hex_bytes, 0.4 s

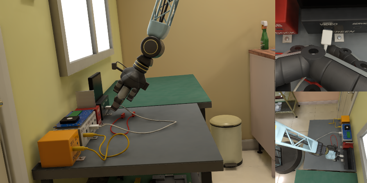R -114 281 1138, -60 80 5, 14 5 99, 20, tips 0 -19 168, 30 -54 60, 0 24 178, -30 -55 59. Camera 1126, -2 20 98, 100 10 0

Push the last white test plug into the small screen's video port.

8007FF800800800800FF38008817DE8008008008007C77FE800800800
